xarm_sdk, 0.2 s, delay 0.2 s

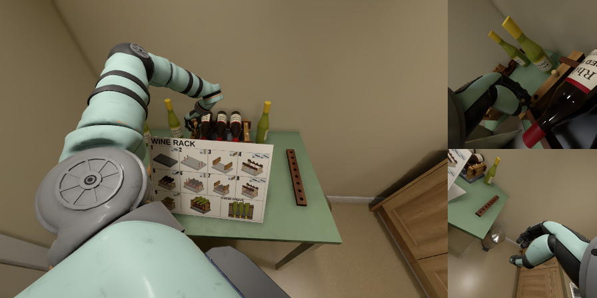R 344 -256 352, 0 0 -100, 92 38 0, 26, tips 12 20 105, 20 59 105, 6 59 105. L 406 546 154, 0 -4 -100, 59 -81 3, 2, tips 13 -31 104, 19 -43 105, 5 -48 105. Base. Head 42 46. Camera 65 54 640, 50 46 -73, 67 -75 -2
right.set_servo_cartesian([344.5, -255.9, 351.6, -179.9, 0.1, 112.4])
right.set_gripper_position(273)
right.move_thumb(12.5, 20.1, 104.8)
right.move_index(20.0, 58.7, 104.9)
right.move_middle(5.5, 58.6, 105.2)
left.set_servo_cartesian([406.1, 545.5, 153.9, 178.2, 1.3, 36.1])
left.set_gripper_position(26)
left.move_thumb(12.6, -30.9, 103.7)
left.move_index(19.1, -43.4, 105.2)
left.move_middle(5.2, -48.4, 105.5)
base.move(0.0, 0.0, 0.0)
head.move(41.7, 45.8)

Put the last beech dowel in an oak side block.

right.set_servo_cartesian([344.3, -256.1, 351.6, -179.8, 0.1, 112.4])
right.set_gripper_position(278)
right.move_thumb(12.5, 19.6, 104.8)
right.move_middle(5.5, 59.1, 105.1)
left.set_servo_cartesian([399.9, 560.6, 142.5, 180.1, 0.3, 39.1])
left.set_gripper_position(0)
left.move_thumb(13.9, -42.4, 99.7)
left.move_index(18.0, -38.4, 102.8)
left.move_middle(4.2, -38.4, 100.5)
base.move(-0.1, 0.1, 0.0)
head.move(41.6, 45.8)
